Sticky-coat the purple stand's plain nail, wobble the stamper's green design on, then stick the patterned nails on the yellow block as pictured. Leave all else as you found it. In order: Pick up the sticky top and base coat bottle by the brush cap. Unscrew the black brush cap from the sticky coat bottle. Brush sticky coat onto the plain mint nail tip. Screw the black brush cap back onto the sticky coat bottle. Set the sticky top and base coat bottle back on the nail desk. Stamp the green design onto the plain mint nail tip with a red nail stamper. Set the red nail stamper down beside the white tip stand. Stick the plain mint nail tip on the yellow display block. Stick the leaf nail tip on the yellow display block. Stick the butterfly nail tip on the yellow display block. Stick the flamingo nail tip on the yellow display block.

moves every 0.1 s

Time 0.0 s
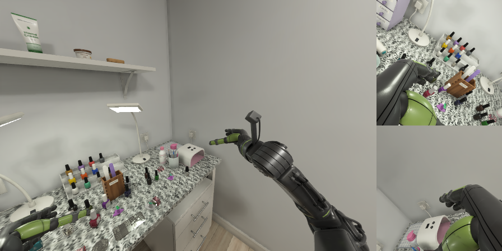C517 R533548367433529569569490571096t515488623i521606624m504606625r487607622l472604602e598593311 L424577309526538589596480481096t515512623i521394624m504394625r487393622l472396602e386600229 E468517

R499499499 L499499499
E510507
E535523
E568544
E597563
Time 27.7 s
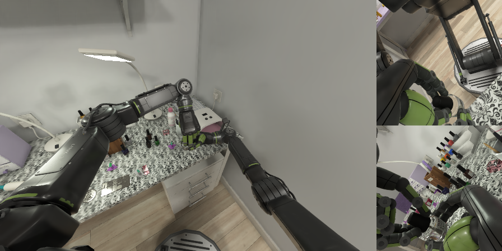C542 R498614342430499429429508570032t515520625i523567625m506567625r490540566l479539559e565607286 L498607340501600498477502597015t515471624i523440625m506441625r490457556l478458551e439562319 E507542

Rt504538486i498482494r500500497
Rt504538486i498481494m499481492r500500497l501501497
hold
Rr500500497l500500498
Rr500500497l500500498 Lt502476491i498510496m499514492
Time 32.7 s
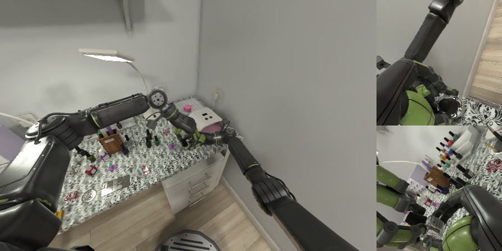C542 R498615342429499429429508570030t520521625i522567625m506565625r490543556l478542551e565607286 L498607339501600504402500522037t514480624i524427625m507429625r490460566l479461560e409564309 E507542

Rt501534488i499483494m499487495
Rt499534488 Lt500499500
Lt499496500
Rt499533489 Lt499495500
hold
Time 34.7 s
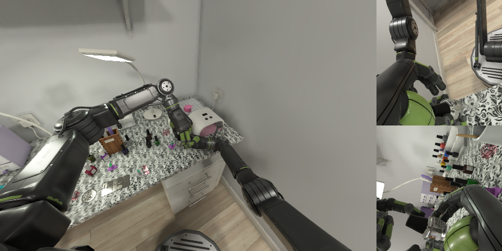C542 R491614347428461443431527568030t513522624i523566625m505567626r490543556l478542551e558608286 L490606343500600500441500581038t515480624i524427625m507427625r490460566l479461560e424563316 E507542

Rt504533489i498484495m500484493 L499499499500525500500t500499501
L501499499500525500500
L502499499500523500500e522492504
Rt505537487i498483494m500482492 L502499499501514500500
Rt506539486i498482494m500481492
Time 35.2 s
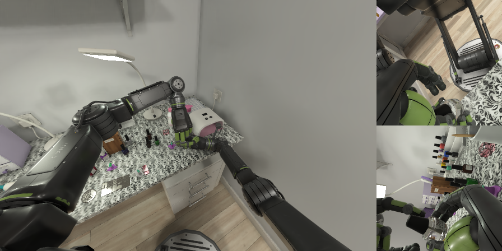C542 R491614347428459444431527567030t513521624i523566625m506567626r490543556l478542551e557608286 L489606343500600499478501597039t518481625i524427625m507427625r490460566l479461560e434560318 E507542

Lt496498499
Lt496498499
hold
Lt495498499
Lt495497499
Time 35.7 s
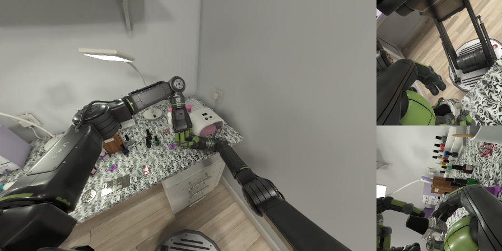C542 R491614347428459444431527567030t513521624i523566625m507567626r490543556l478542551e558608286 L490606343500600499478501598038t517480624i524427625m507427625r490460566l479461560e435560318 E507542

Rt507539486
R499498498501500499500
R499498498506499496500 Lt495497500
R500498498511497494500t508539485m499481491 L502499498500500500500
R500497498514497493500
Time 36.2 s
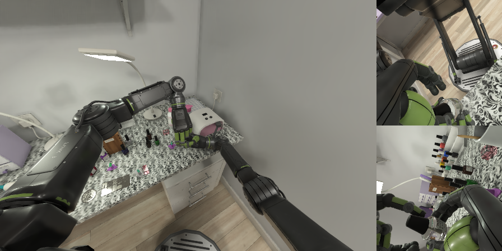C542 R491614347428465441432526568030t513521624i524565625m507567626r490543556l478542551e558607287 L489606343499600499478501598037t516479624i524427625m507427625r490460566l479461560e435560318 E507542

R499497497514497493500 Lt495498499
R499497497514497493500
R500497497513497494500 Lt499499500
R501498498508498496500 Lt503502500
R501498499503499499500 Lt504502500
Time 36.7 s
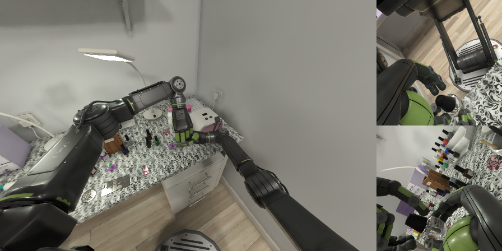C542 R491614346429490431430516570030t516521624i523566625m507566625r490543556l478542551e560603290 L490606343500600499478501598036t511478624i524427625m507427625r490460566l479461560e435560318 E507542

Lt503502500
hold
hold
L497499499500500496500t501498500i500501500m499501500
L494498500500499493500t501491499i499504500m499505499r500500498l500499498
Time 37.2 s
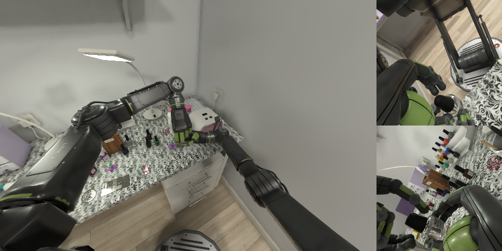C542 R491614346429490431430516570030t516521624i523566625m507566625r490543556l478542551e559603290 L489606343503600499478502598036t515479624i524427625m506428625r490460566l479461560e433560318 E507542

L495498500500499495500t500496500i500504500m500505500r500500501l500499500
Lt500497500i500504500m500504500r500500501
Lt500499501i500504500m500504500l501500501
Li500504500m500505500
Lt500497500i500504500
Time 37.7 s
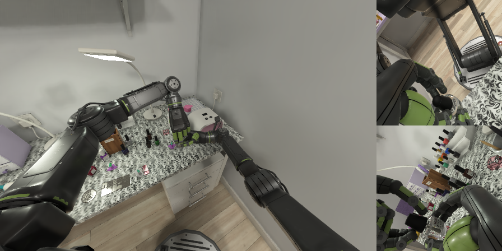C542 R491614346429490431430516570030t516521624i523566625m507566625r490543556l478542551e559603290 L488606343506600499478502597023t515473624i524434625m506436625r490460566l479461560e431561317 E507542

Lt500496500i500504500m500504500
Lt500495500i500504500m500505500
Lt500501500i500504500
Lt500501500i500504500m500499500
Li500505500
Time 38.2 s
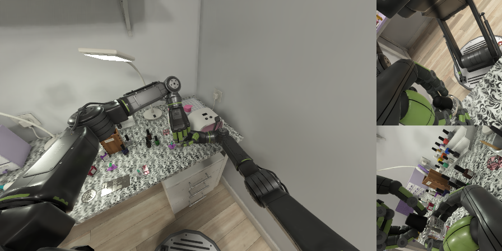C542 R491614346429490431430516570030t516521624i523566625m507566625r490543556l478542551e559603290 L488606343506600499478502597019t515473625i524440626m506438625r490460566l479461560e431561317 E507542

Lt500498500i500501500m500501500
Lt501489497i499503498m500506498r500500499l500500499
Lt501484496i499505498m500508497r500500497l500500497
Lt501487496
Lt501486496i499507498m499507497r500500497l501500497
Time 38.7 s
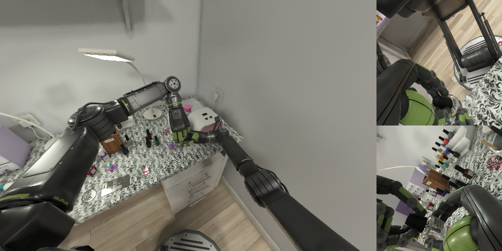C542 R491614346429490431430516569030t516521624i523566625m507566625r490543556l478542551e559603290 L488606343506600499478502597016t515470624i524440625m507439625r490460563l479460557e431561317 E507542

Lt501484495i498508497m499509496r500500497l501500498
Ll500500498
Lm500508497r500500497l500500498
Lt502481494i499509497m500510496l500500498
L501499498500495501500t502477492i499511496m500511495r500500497l500499498
L501499498500491502500t502476492i498511496m500512495l500499498
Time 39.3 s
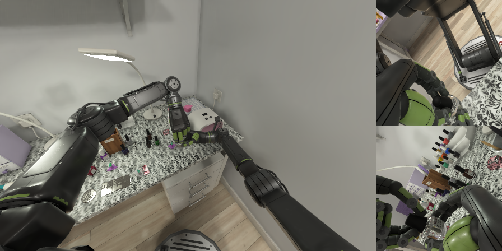C542 R491614346429490431430516569030t516521624i523566625m507566625r490543556l478542551e559603290 L489606343506600499477502597015t515470624i524441625m506439625r491460559l479460554e431561317 E507542

L500499498499489502500i498511496r499499498
L500499498499488502500t503476491l500499499
L500499498499489502500
L500499498499489503500t505476491m499513494r500499499l500499499
L501499498500488503500t506474490m498515493e492496498
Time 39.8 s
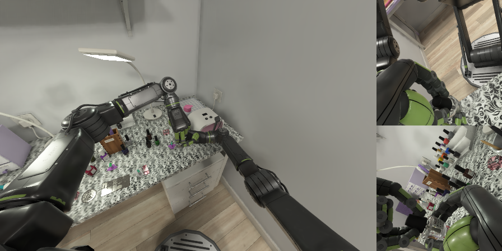C542 R491614346429490430430516569030t516521624i524566625m507566625r490543556l478542551e559603290 L488606343502600498455502589014t512470624i524442625m507439625r490459557l478459552e427562316 E507542

L501499498500488503500t507471488i497512495m498516492r500499499
L500498498500489502500t509468486i497513494m498518491r500498499
L500498498500489501500t510466485i497513494m499519490
L501499498500489500500t511467485
L501499498500488500500t512467485i497512495
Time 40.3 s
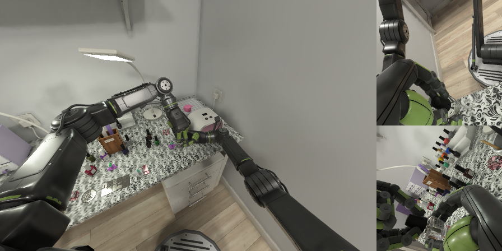C542 R491614346429490430430516569030t515521624i524566625m507567625r490543556l478542551e559603290 L488606342499600498437501578012t509468623i524444624m503439625r490457556l478458551e422561315 E507542

L501499498500488500500
L501499498500489500500
L500499498500493500500t514467485
hold
hold
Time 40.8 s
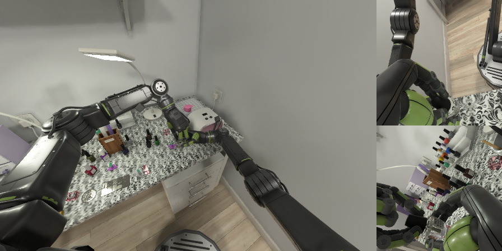C542 R491614346429490430429516569030t515522624i524566625m507567625r490543556l478542551e559603290 L488606342499600498426501567012t510468623i523444624m503439625r490457556l478458551e417562313 E507542

hold
hold
L501499498500495500500t515465484i497514494m502520490
L501499498500490501500t515465483m502520489
L501499498500488501500
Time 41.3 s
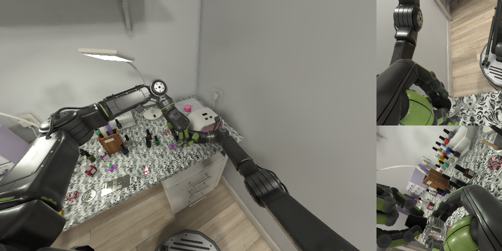C542 R491614346429490430430516569030t515522624i524566625m507567625r490543556l478542551e559603290 L488606342499600498422501562013t513469624i522443625m503440625r490457556l478458551e416562313 E507542

L501499499500488500500i498516493
L501499498500488500500t507465483i498518492m502518490
L501499498500488501500t503465484m502517491
L500499497500488501500e491496496
L500499496499490501500t499464484
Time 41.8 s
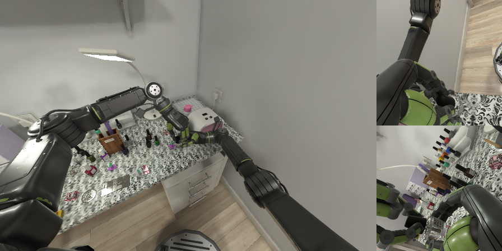C542 R490614345429490430430516569030t514521624i524566625m507567625r490543556l478542551e559603290 L489606342500600499411500545014t522470624i524441625m508441625r490457556l478458551e411562310 E507542

L500499496499494501500
hold
hold
hold
hold
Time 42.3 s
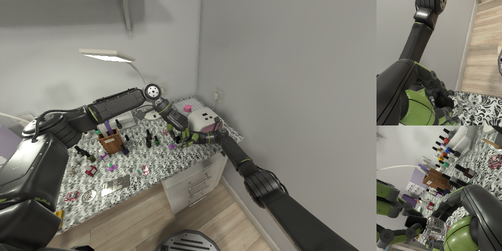C542 R490615345429490430430516569030t514521624i524566625m507567625r490543556l478542551e559603290 L489606342500600499407500538014t517470624i524442625m509440626r490457556l478458551e409562309 E507542

Lt504463483i497516493m496519489
Rt508539485
hold
L500499498500498500500t506465484i498514494m496518490
L500499499500491501500t506468486i498512495m496517491
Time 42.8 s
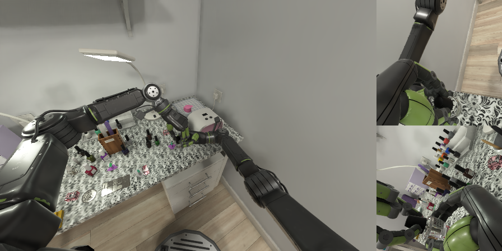C542 R491615346429490430430516569030t515521624i524566625m507567625r490543556l478542551e559603290 L489606342500600498407500537014t514470624i524443625m509439625r490457556l478458551e409562309 E507542

L501500499500484501500t507470488i498511496m497516492
L501500499500481501500t506472489i497510496
L501499499500480501500t506473489m499515492
L501499499500480501500t506474490i498510496
L501500499500480500500m498514493
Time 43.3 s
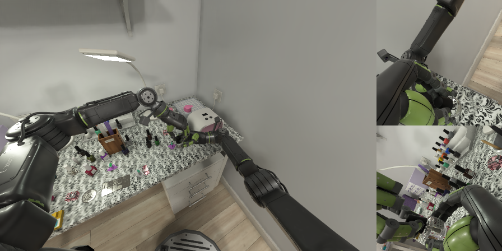C542 R491615346429490430430516569030t515521624i524566625m507567625r490543556l478542551e559603290 L489606342499600498400500503014t515470624i523442625m507440625r490457556l478458551e403561306 E507542

L501500499500479500500t505475491i498509496e490491494
L500499499500481501500
L500499499500488501500
hold
hold
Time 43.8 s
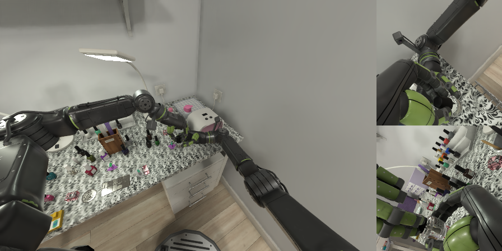C542 R491614346429490430430516569030t515521624i524566625m507567625r490543556l478542551e559603290 L490606343500600498403500477014t516470624i523441625m505440625r490457556l478458551e400558304 E507542

Lt503476492i499510497m500513494
hold
hold
hold
hold
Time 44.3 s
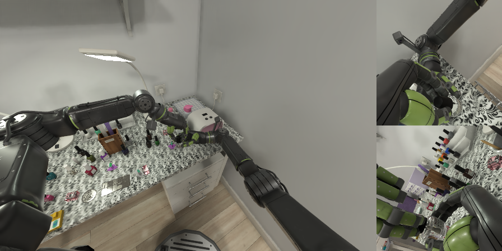C542 R491615346429490431430516570030t515521624i524566625m507567625r490543556l478542551e559603290 L489606343500600498403499477014t516470624i524441625m506440625r490457556l478458551e400557304 E507542

Re505496503
Re509493505
R501498499e510491505
Re509491505
Re507491505
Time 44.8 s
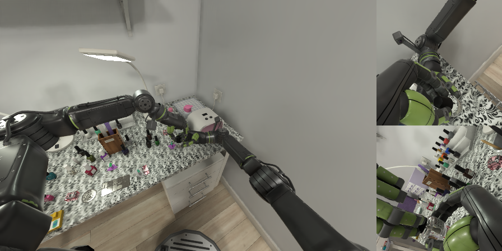C542 R491614346429490431430516570030t515521624i524566625m507567625r490543556l478542551e564600292 L489606343500600498403499477014t516470624i524441625m506440625r490457556l478458551e400557304 E507542

R501498498e506491505
Re506490506 Lt502477491
R501499499e505490506 L501500499
Re504490506
Re503489506
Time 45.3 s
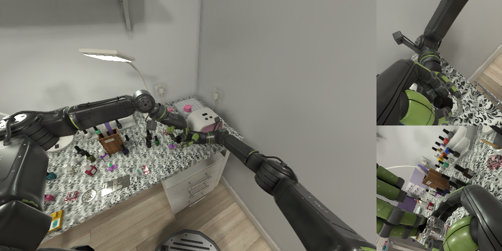C542 R491614346429490431430516570030t516521624i523566625m507567625r490543556l478542551e567595295 L489606343500600498403499477014t516469624i524441625m506440625r490457556l478458551e400558304 E507542

R501498498
hold
hold
hold
R502499498500508500500 L501499499500492500500
R503499497500517501500e538521476 L501499499500484500500
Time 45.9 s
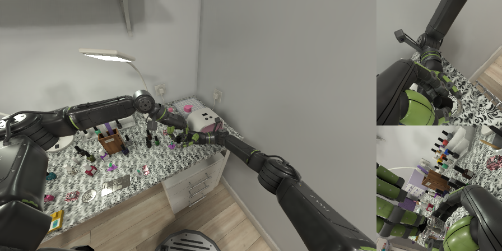C542 R491615346427490432431516571030t516521624i523566625m507567625r490543556l478542551e572595294 L489606343500600498403499476014t516470624i524441625m506440625r490457556l478458551e399557303 E507542

R505498495500522501500e538529467 L503499499499480501500
R505498495500525501500e531531461 L503499499499477501500
R504498495500527501500e523531459 L501499500499475501500
R502499495500527502500e515529459 L500500500499474501500
R502499494500527502500e509526461 L501500500499474501500
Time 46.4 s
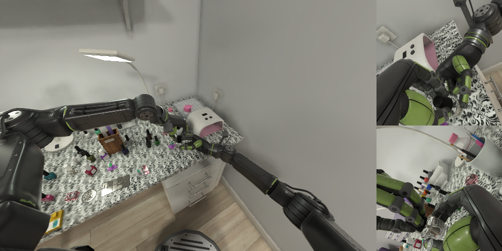C542 R492615346404489475473515595030t517521625i523566625m507566625r490543556l478542551e588611273 L490606343500600497425497434014t515469624i524441625m506440625r490457556l478458551e399554304 E507542

R502499494500528501500 L502499500499474501500
R502498494500528502500 L502499499499474501500
R501499494499527502500 L501500499500474501500t502478492m500514493
R500499494499527501500 L501500499500474501500
R499499494500527501500e478519478 L501500499499474500500
